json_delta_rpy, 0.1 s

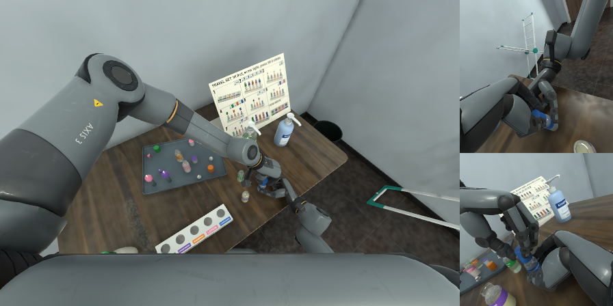R 409 -139 39, 24 89 -40, 97 -26 0, 22, tips 16 25 123, 25 63 125, 6 63 124, -13 42 57. L 402 -138 92, 0 3 -100, -4 100 3, 13, tips 18 -27 123, 24 -54 124, 6 -58 125, -13 -40 60. Base. Head 0 57. Camera 120 0 727, 55 0 -84, 0 -100 0

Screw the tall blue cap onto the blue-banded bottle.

{"right": {"grip": 0.07}, "left": {"position": {"x": 0.6, "y": 1.3, "z": -0.1}, "rotation": {"roll": -0.2, "pitch": 0.0, "yaw": -11.2}, "grip": 0.00}}
